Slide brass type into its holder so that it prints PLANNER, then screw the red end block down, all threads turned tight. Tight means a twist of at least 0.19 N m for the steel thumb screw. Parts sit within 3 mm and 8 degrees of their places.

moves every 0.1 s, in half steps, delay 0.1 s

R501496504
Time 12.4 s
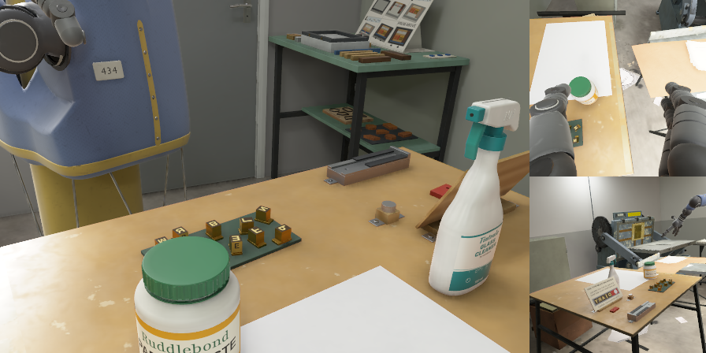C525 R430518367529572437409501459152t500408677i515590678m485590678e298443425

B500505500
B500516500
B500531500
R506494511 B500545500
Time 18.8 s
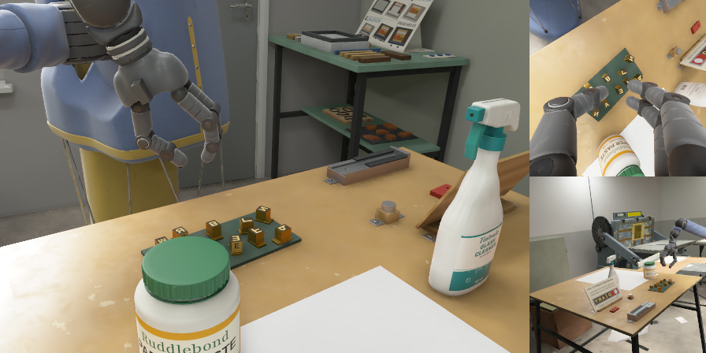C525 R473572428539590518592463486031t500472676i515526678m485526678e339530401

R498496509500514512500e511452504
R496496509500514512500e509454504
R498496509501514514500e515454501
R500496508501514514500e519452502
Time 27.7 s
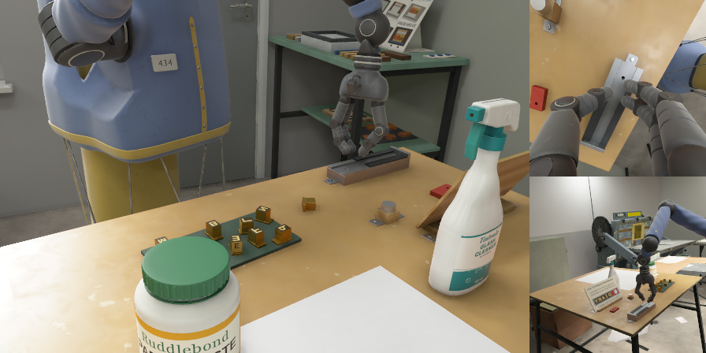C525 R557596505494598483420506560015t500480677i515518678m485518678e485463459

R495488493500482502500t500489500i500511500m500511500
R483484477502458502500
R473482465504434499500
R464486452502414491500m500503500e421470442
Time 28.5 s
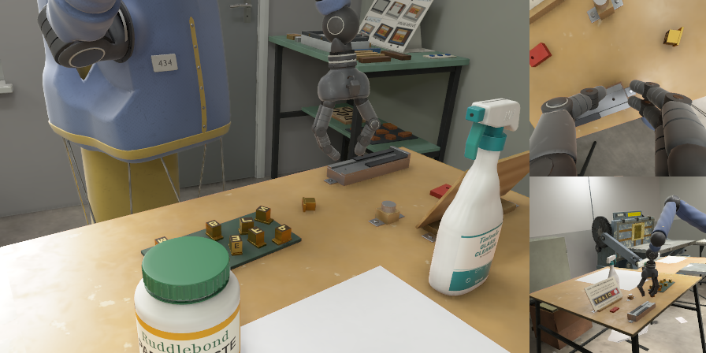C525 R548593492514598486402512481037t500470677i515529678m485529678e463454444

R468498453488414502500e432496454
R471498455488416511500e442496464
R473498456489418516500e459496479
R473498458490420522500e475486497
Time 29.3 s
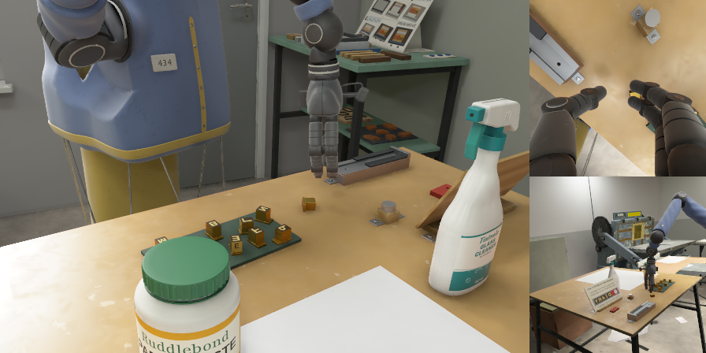C525 R535594472508600495487496401037t500470677i515529678m485529678e444448437

R479538467502436510500e508518486
R486528480501460504500e504524479
R493512493500482502500e500522482
R498502500e502514489
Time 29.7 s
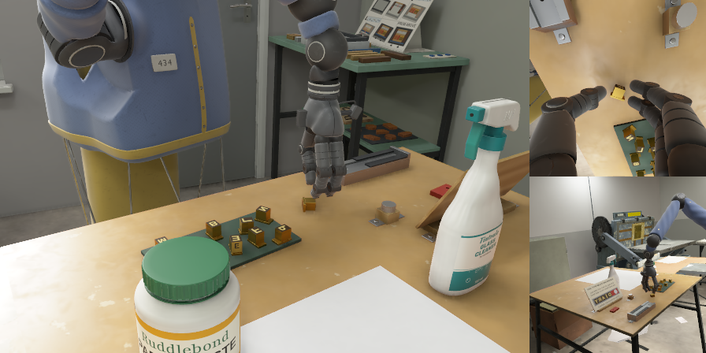C525 R530602465500600499533499406037t500470677i515529678m485529678e445451435

R500498502498498500500
hold
hold
R496506503500498500500e501518485
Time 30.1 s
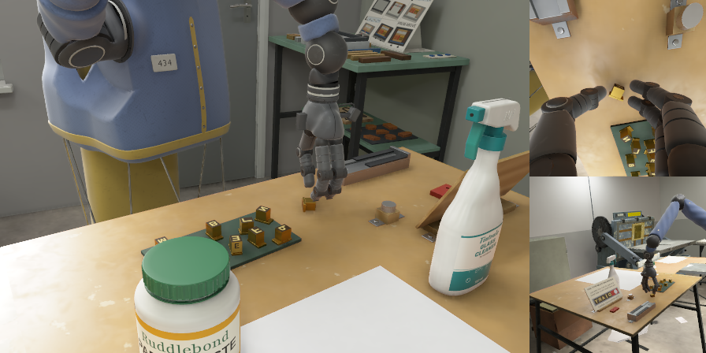C525 R529602464500600498536499407037t500470677i515529678m485529678e445452434

R496514501e501530473
R496522501500498500500e504538471
R498524500e507538472
R499522504
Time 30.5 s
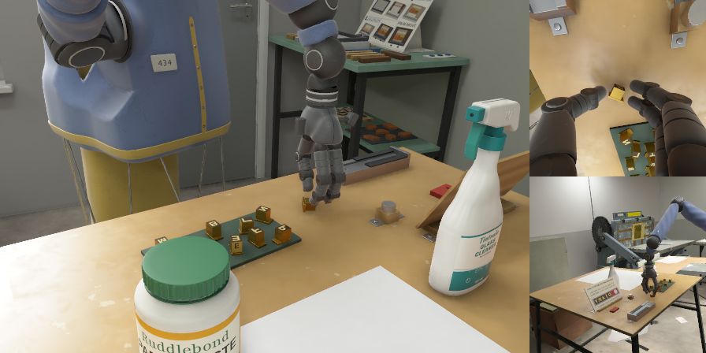C525 R529605464500600499537499407037t500470677i515529678m485529678e445456430

R501514504
R501508504
hold
R498500502
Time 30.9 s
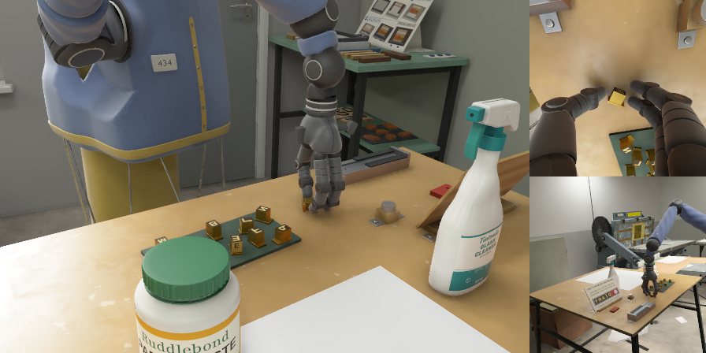C525 R529609464500600498537499407037t500470677i515529678m485529678e447460428

hold
hold
hold
Rt500508500i500491500m500491500
Rt500503499i500497499m500497499
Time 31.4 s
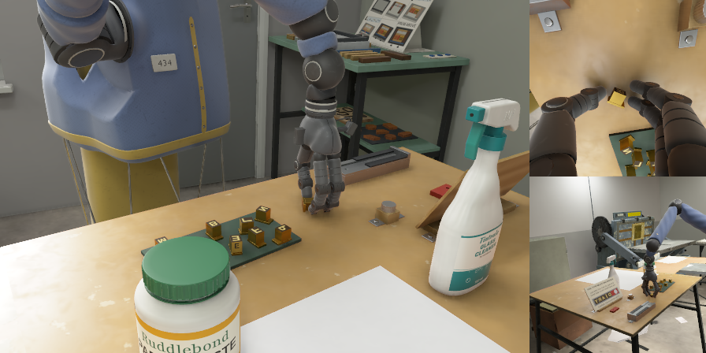C525 R529610464500600498537499407037t500470677i515529678m485529678e447460428

Rt500513496i500490497m500490497
Rt500505500i500495500m500495500
Rt500502501i500497501m500497501
Rt500495502i500498501m500502501
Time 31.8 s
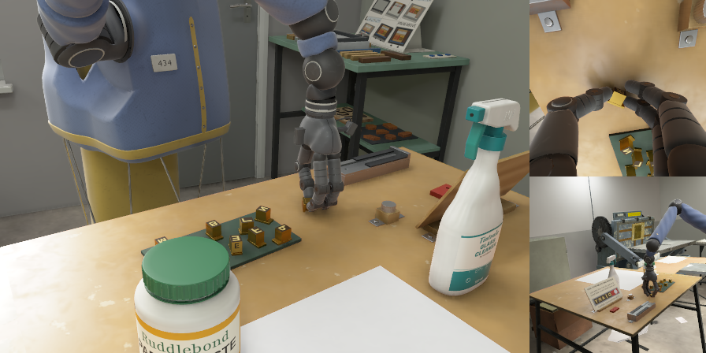C525 R529610464500600498537499407019t500479675i515520677m485521677e447460428

Rt500506498i500495498m500495498
Rt500518493i500486495m500486495
Rt500528488i500480492m500479492
Rt500522490i500485494
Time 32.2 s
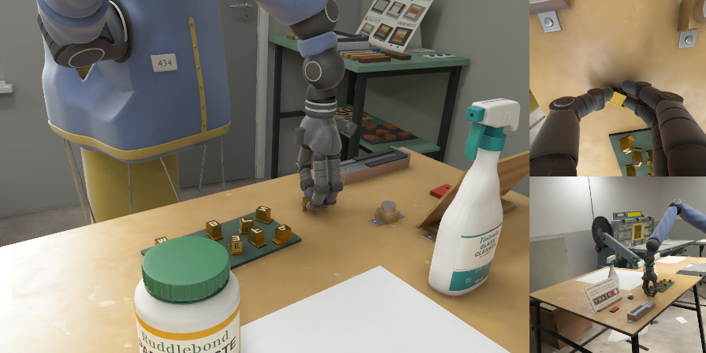C525 R529610464500600498537499407010t500483674i515512675m485520677e447460428

R500496502t500517493i500493498
R500492502t500511495i500502501m500482494
R500480502t500507497i500506503m500485495
R498462502t500504499i500508504m500488497
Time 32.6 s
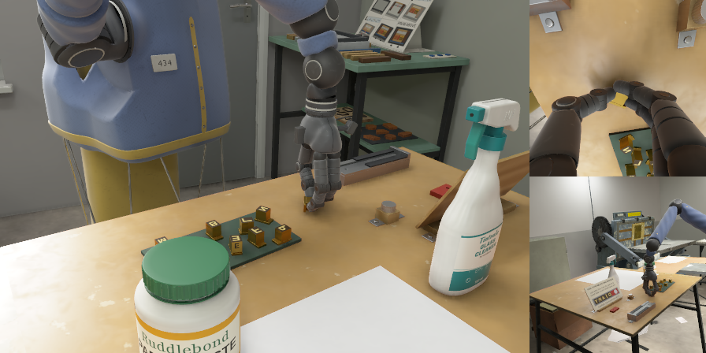C525 R529609464500600498537499407004t500486674i515503672m485522678e447460428

R498456502500506500500t500501500i500508504m500489497
R500458502500516500500t500500501i500507502m500491497
R500470502502538500500t500499500i500505502m500492498
R500482500504566501500i500505501m500494498e484514481
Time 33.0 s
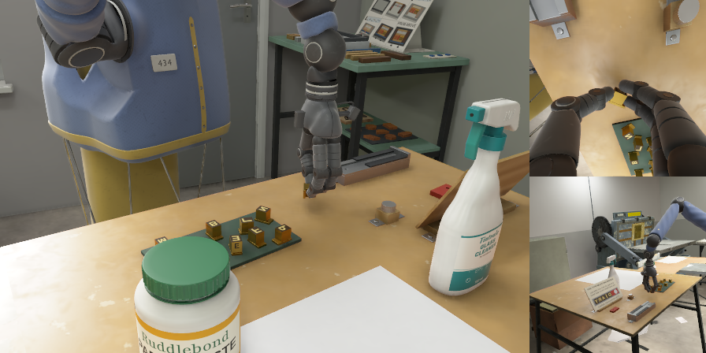C525 R529600464500600499529499404011t500482676i515512676m485521678e443456429

R498492498507586503500t500500499m500496499e487524474
R498496500507596503500i500503501m500496499e486532470
R498496498505600503500t500505499i500499500m500494498
R498496498503600506500t500508498i500496499m500492497
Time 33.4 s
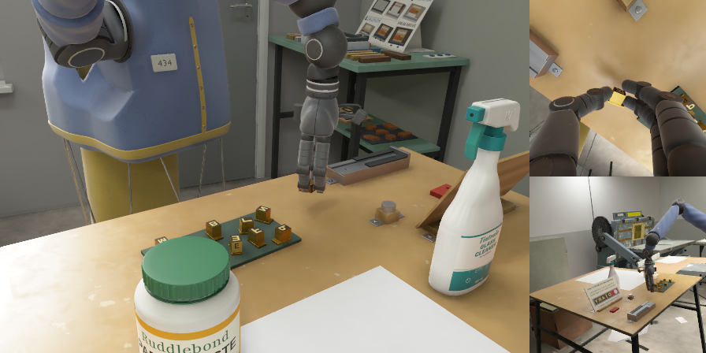C525 R528599463500600504465503406015t500480676i515516677m485519678e439460424

R498494498505600507500t500510497i500494498m500490497e488534472
R498496498505600507500t500508497i500497499m500491497
R498496500506600509500t500505498m500492497
R498496498504600511500t500502499i500503501m500493498e491534475
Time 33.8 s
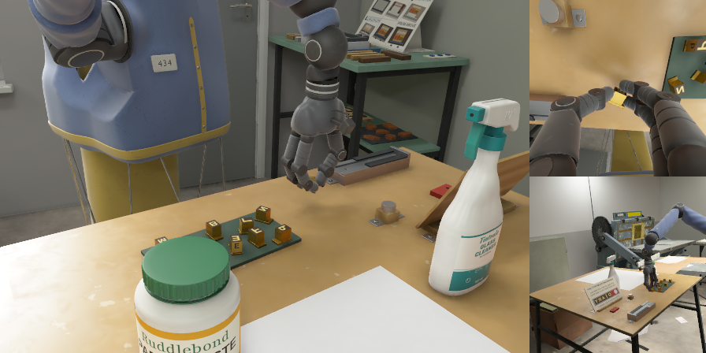C525 R528599462499600508411503455011t500482676i515511676m485520678e436467418

R498496498504600511500t500501500i500504501m500495498
R498496498505602513500t500501500e489532478
R498496498505600513500t500501500i500503501m500496499
R498496500505600515500i500501501m500495499
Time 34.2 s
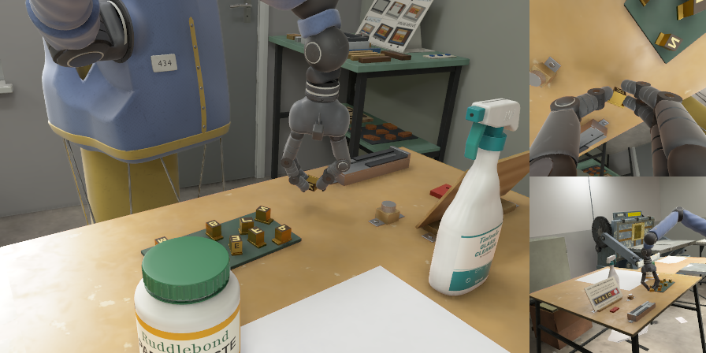C525 R527599462499599513404495528014t500480677i515515676m485519678e433474413

R498496498503600518500t500503499e492534479
R498496498503598518500
R500494500503598518500t500502499m500496499e488530482
R498496498504600520500i500501500m500497499
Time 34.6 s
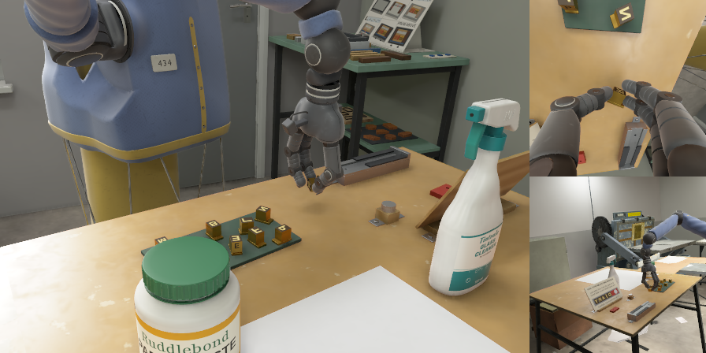C525 R527598461498598517449484585015t500480677i515516677m485519678e431481409

R497496496504600522500t500501499e488532482
R498496498504598522500t500501500m500498499
R498496500505598524500t500502500m500497499e491532483
R498496498505598526500t500504499i500499500m500496499
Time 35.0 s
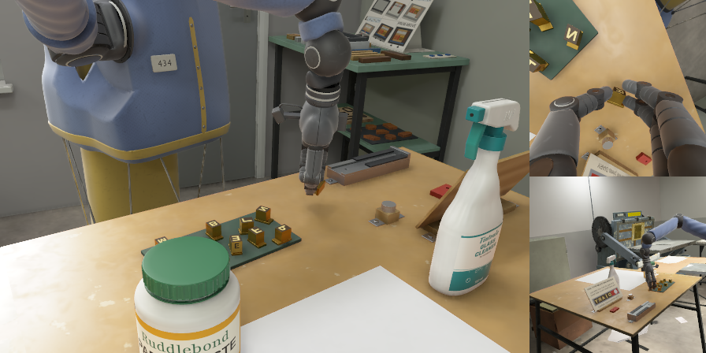C525 R526598460498597522522479595016t500480677i515516677m485519678e428487405

R498496498508600529500m500495498
R500496498518586531500m500496499e484546479
R499498496532568530500t500502499
R499498494548544527500i500501500m500497499
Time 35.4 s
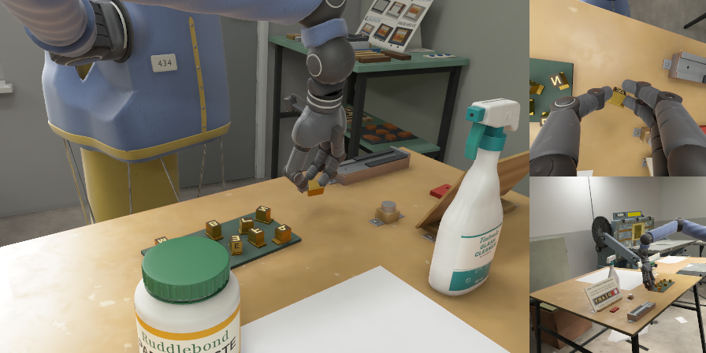C525 R526597460496594535580482557015t500480677i515516677m485519678e426495402

R498502492563522520500t500501500
R500504492570506513500m500497499
R501506496571500509500e498596480
R502510500562500506500
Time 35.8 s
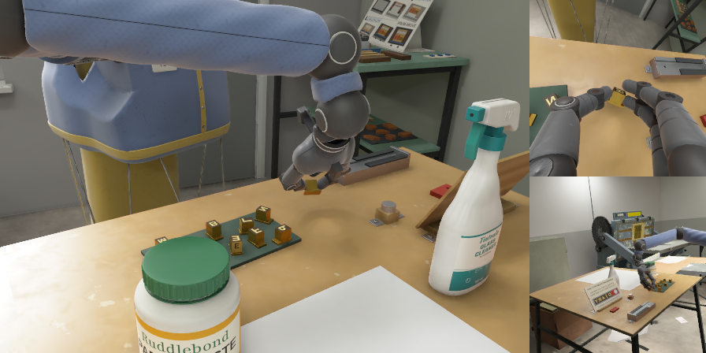C525 R526598459492568573590474534016t500480677i515516677m485519678e421513396

R500514500545500503500m500498499
R500522502527498503500
R501530504513498502500
R501534506i500501500
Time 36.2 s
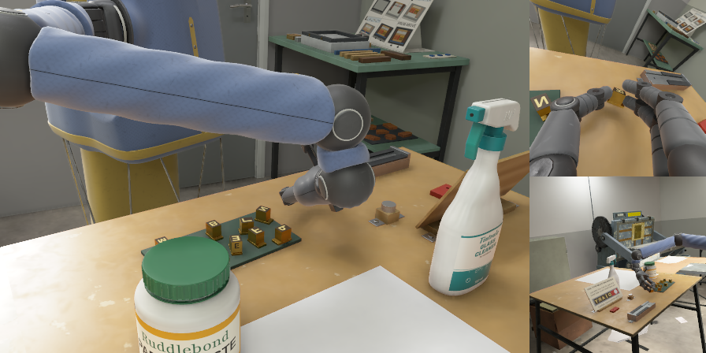C525 R526601459490544589591467526016t500480677i515517677m485520678e422527394

R499530504e502512500
R498520502500502498500e500506500
R498510502
R500500502t500503499i500499500m500497499
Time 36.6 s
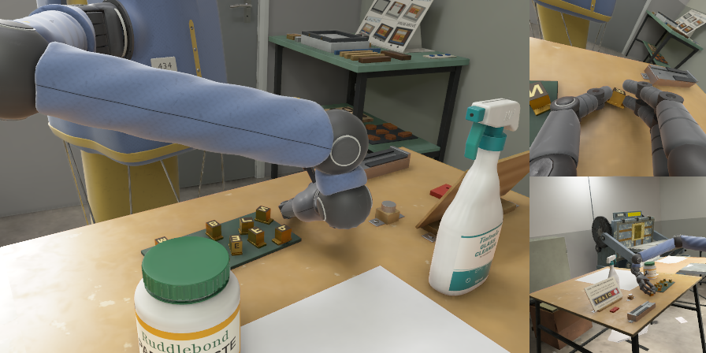C525 R526607459491543590591466525016t500480677i515517677m485520678e423531394

hold
R500498502498500500500
hold
Rt500502499
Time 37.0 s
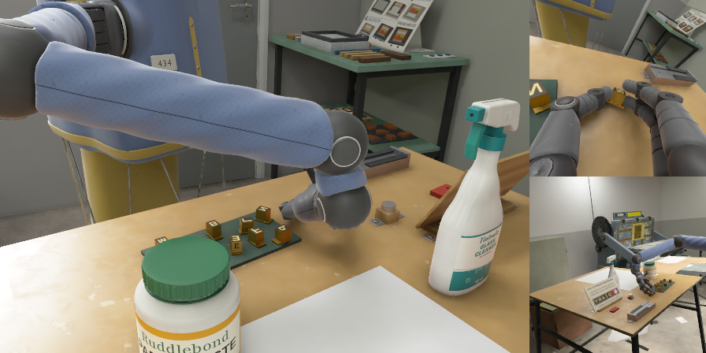C525 R526608459491544590591467525015t500480677i515517677m485520678e423531394

Rt500501500m500499500
Rt500499500m500501500
Rt500498500i500502500m500502500
Rt500497500i500504500m500503500
Rt500496500i500505500m500504500
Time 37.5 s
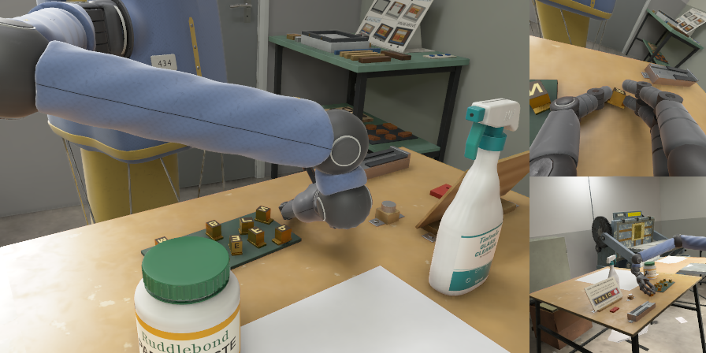C525 R526608459491544589591467525017t500479677i515517677m485521678e423530394

Rt500491500i500510500m500508500
Rt500488500i500513501m500511500
hold
Rm500505500
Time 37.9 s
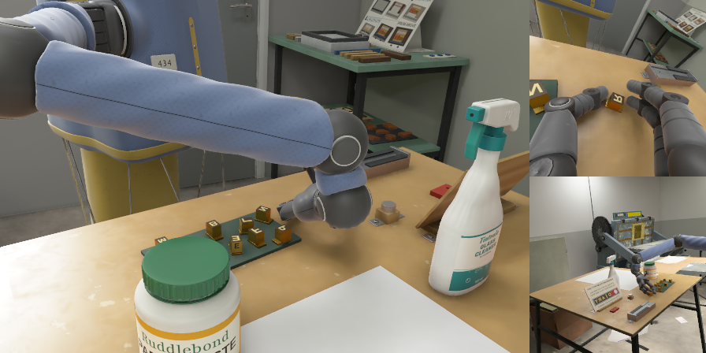C525 R526608459491544589591467525034t500471677i515526678m485528678e423530394

Ri500503500
hold
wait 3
R500494502
R500488498
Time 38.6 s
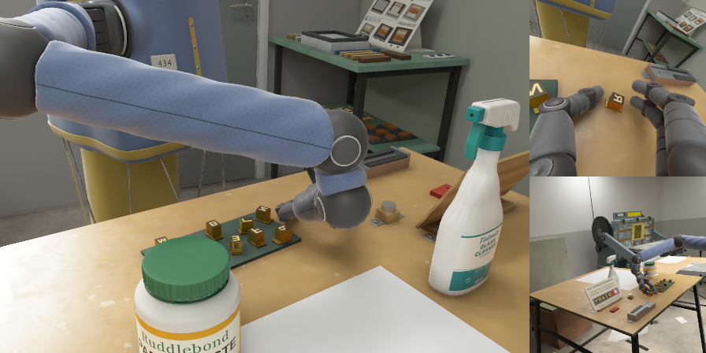C525 R526608459491544589591467525045t500465677i515533678m485533678e423530394

R502476487
R503462475
R505454473496500499500
R504454477490500500500
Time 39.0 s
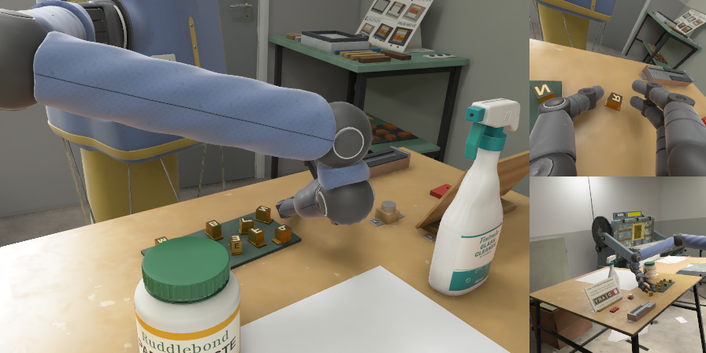C525 R526604455491544589591467525045t500465677i515533678m485533678e424527394

R502458487477500498500
R500460498460500496500
R499460506448498494500
R498460509440500493500e489406518
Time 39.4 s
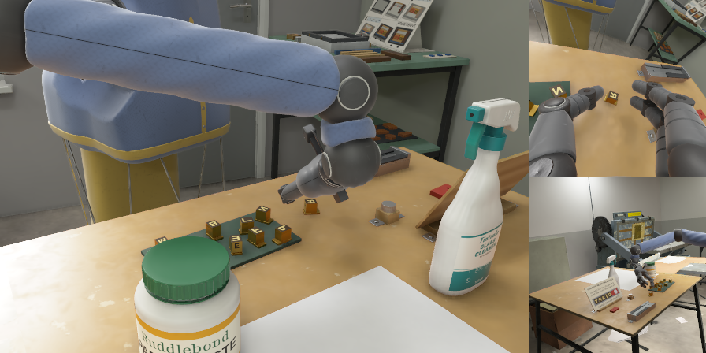C525 R527596451492558581590470530045t500465677i515533678m485533678e422515396

R500464510442500493500
R500466508448500494500
R499478506462500495500
R501486504479500496500
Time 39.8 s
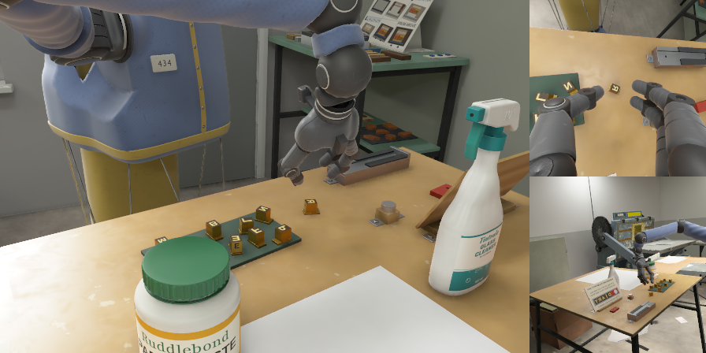C525 R526589451495586551590481540045t500465677i515533678m485533678e420497400

R499494504492500500500
R500496502496500501500
R501498504
hold
